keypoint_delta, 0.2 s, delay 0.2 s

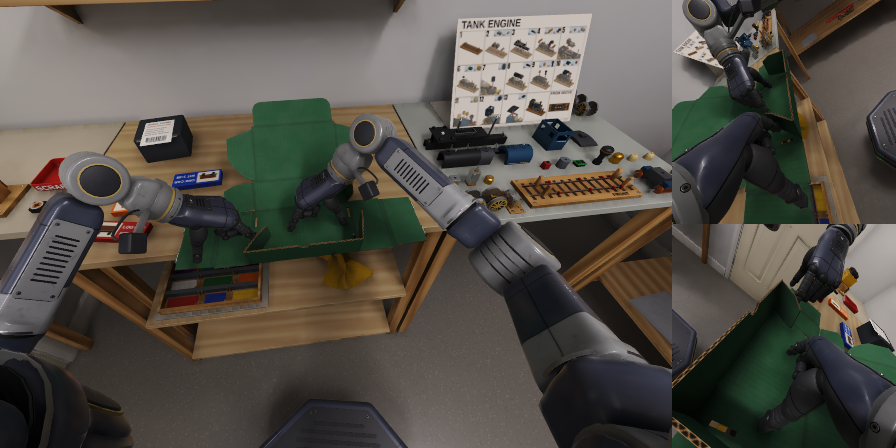R -44 481 402, 0 100 -1, -99 0 -16, 75, tips 18 -15 122, 16 106 123, 6 43 75, -10 40 66, -21 39 60. L -213 451 315, -1 100 0, -91 -1 -41, 72, tips 15 13 123, 15 -105 124, 7 -44 74, -10 -40 66, -21 -39 59. Base. Camera 1313, 0 77 64, 100 0 0

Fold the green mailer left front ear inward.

R501513503485499497515499503t491509502i497497500m500500500l500500500 L531513480498500498506498502t500499500i500498499m500500500r500501499l500500499 B500500500
